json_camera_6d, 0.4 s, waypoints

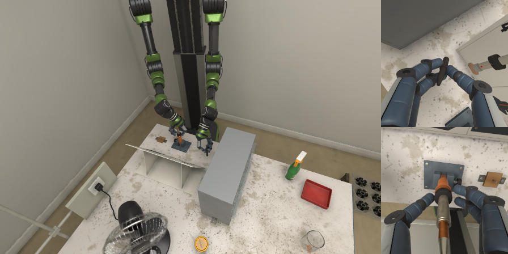R -79 42 1317, 7 66 75, -97 -13 21, 32, tips 0 -26 145, 12 24 146, -12 24 146. L 98 145 1245, 21 91 37, -90 33 -29, 0, tips 0 9 146, 12 -11 147, -12 -3 144. Base. Camera 1915, -10 -66 -74
{"right": {"position": [-0.079, 0.042, 1.317], "rotation": [-0.233, 0.738, -0.633, -0.970, -0.127, 0.209], "gripper": 0.032, "thumb": [0.000, -0.026, 0.145], "index": [0.012, 0.024, 0.146], "middle": [-0.012, 0.024, 0.146]}, "left": {"position": [0.098, 0.145, 1.245], "rotation": [0.388, 0.268, -0.882, -0.897, 0.330, -0.294], "gripper": 0.000, "thumb": [0.000, 0.009, 0.146], "index": [0.012, -0.011, 0.147], "middle": [-0.012, -0.003, 0.144]}, "base": [0.000, 0.000, 0.000]}

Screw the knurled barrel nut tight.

{"right": {"position": [-0.077, 0.042, 1.316], "rotation": [0.752, 0.440, -0.490, -0.656, 0.573, -0.492], "gripper": 0.033, "thumb": [0.000, -0.025, 0.145], "index": [0.012, 0.024, 0.146], "middle": [-0.012, 0.025, 0.146]}, "left": {"position": [0.098, 0.145, 1.245], "rotation": [0.388, 0.268, -0.882, -0.897, 0.331, -0.294], "gripper": 0.000, "thumb": [0.000, 0.003, 0.143], "index": [0.012, 0.001, 0.142], "middle": [-0.012, -0.002, 0.144]}, "base": [0.000, 0.000, 0.000]}
